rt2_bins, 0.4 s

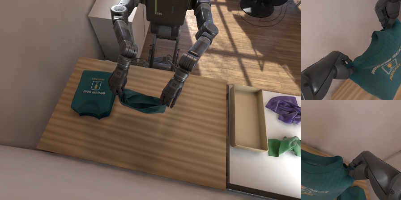R 764 -123 352, 26 -7 -96, 93 -23 27, 0, tips 15 41 125, 21 53 126, 1 50 126, -13 47 121, -28 49 109. L 760 109 347, 26 -10 -96, -89 36 -28, 0, tips 22 -51 121, 22 -66 127, 4 -44 125, -12 -56 122, -32 -65 113. Base. Camera 1080 109 1070, -39 -9 -92, -20 98 -1

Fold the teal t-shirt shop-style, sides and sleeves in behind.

0 125 128 94 128 127 128 255 128 128 128 128 128 128 128 128 128 128 128 128 128 128 128 124 128 96 128 126 128 255 128 128 128 128 128 128 128 128 128 128 128 128 128 128 128 128 128 128
